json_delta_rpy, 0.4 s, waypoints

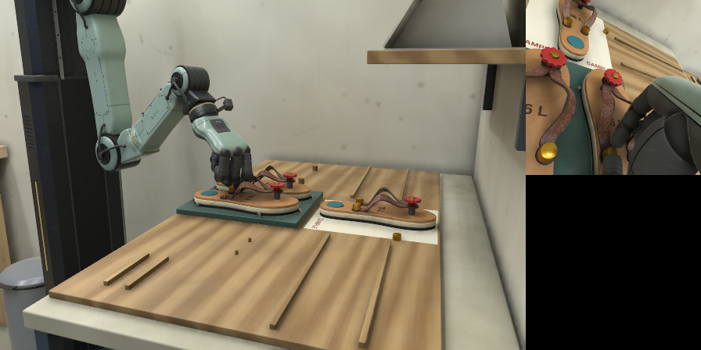R 521 19 58, 0 0 -100, 99 -17 0, 2, tips 22 41 128, 24 70 131, 8 54 76, -14 52 67. Base. Camera 1212 -689 343, -63 74 -25, 76 65 0

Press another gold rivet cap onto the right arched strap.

{"arm": {"position": {"x": -1.0, "y": 0.3, "z": -13.9}, "rotation": {"roll": 0.0, "pitch": 0.2, "yaw": 0.2}, "grip": 0.00, "thumb": {"thumb_x": 2.8, "thumb_y": 21.1, "thumb_z": -11.1}, "index": {"index_x": 4.0, "index_y": -19.0, "index_z": -11.2}, "middle": {"middle_x": 0.0, "middle_y": -0.8, "middle_z": 0.7}, "ring": {"ring_x": 0.5, "ring_y": 0.0, "ring_z": 0.8}}}
